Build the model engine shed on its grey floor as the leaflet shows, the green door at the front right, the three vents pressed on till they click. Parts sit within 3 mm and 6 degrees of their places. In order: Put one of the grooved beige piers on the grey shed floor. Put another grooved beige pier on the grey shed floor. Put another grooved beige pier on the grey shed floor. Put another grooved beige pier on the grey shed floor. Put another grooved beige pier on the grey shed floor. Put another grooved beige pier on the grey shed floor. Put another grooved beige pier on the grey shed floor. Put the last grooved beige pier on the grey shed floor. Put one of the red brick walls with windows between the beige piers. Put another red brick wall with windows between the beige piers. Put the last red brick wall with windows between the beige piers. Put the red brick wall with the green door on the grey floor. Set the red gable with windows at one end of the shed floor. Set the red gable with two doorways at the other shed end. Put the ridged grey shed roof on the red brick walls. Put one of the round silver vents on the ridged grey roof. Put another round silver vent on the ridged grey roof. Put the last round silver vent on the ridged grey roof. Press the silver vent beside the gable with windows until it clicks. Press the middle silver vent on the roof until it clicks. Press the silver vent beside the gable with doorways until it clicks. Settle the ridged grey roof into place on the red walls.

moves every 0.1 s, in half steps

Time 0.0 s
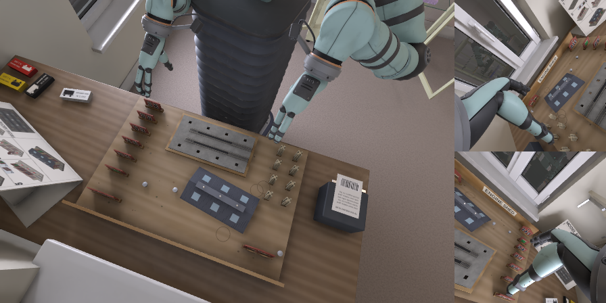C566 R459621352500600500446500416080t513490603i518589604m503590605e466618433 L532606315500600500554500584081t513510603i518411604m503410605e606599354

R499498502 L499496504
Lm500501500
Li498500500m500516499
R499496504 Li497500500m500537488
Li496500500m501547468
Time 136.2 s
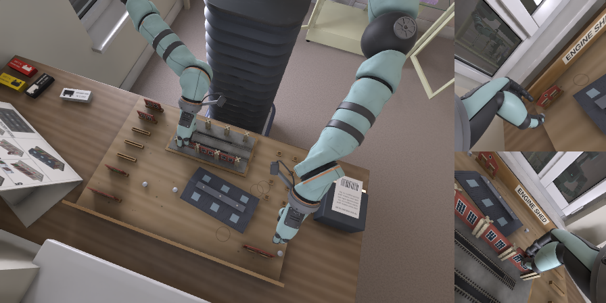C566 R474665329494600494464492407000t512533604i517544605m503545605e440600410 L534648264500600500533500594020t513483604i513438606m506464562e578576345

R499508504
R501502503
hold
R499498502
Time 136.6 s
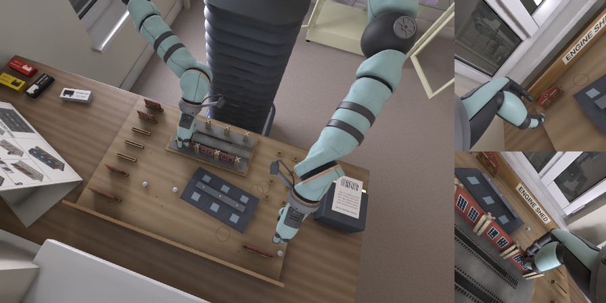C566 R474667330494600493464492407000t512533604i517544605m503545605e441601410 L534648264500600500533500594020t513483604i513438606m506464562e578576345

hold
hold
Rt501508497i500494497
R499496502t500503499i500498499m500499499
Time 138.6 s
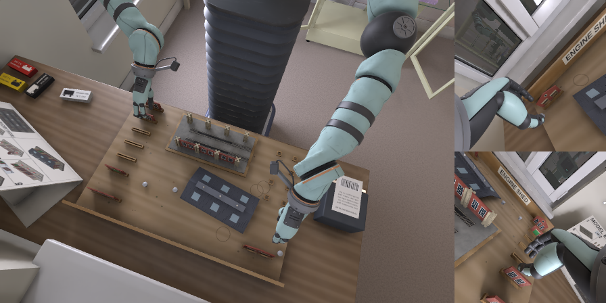C566 R441659354497600494466493406021t513523604i517556605m503557605e410589436 L534647264500600500533500594020t513483604i513438606m506464562e578576345

R471522521500500500500
R491532507
R501522503500498500500
hold
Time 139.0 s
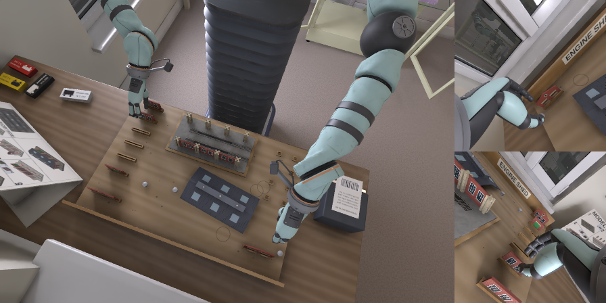C566 R437664357497600494467493406022t513522604i517556605m503557605e410590439 L534648264500600500533500594020t513483604i513438606m506464562e578576345

R501498503
hold
hold
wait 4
R503496499
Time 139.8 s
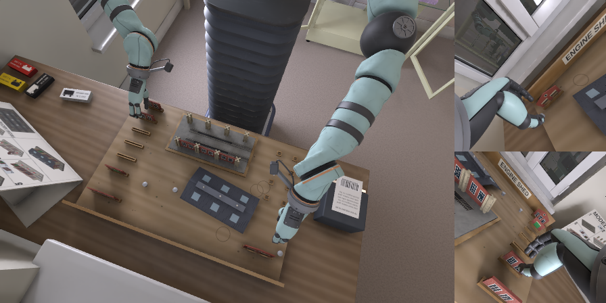C566 R437665357497600494467493406022t513522604i517556605m503557605e410590439 L534648264500600500533500594020t513483604i513438606m506464562e578576345

hold
hold
R501498503
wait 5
R501508503t500504500i500495500m500495500
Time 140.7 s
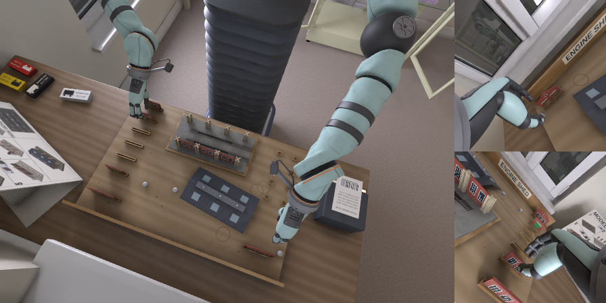C566 R437665357497600494467493406022t513522604i517556605m503557605e410590439 L534648264500600500533500594020t513483604i513438606m506464562e578576345

R501518503499502497500
R501518503i500495500
R501514503500500500500t500503500i500495500m500495500
R501506503t500503500i500495500m500495500
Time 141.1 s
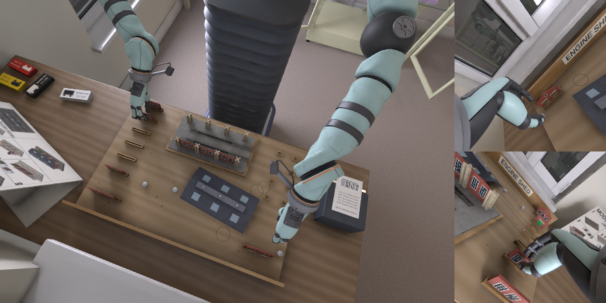C566 R437669357498600494466493406013t513526604i517551605m503551605e412592439 L534648264500600500533500594020t513483604i513438606m506464562e578576345

Rt500503500i500495500m500495500
Rt500503500i500494500m500495500
Rt500503500i500494500m500495500
Rt500504500m500495500
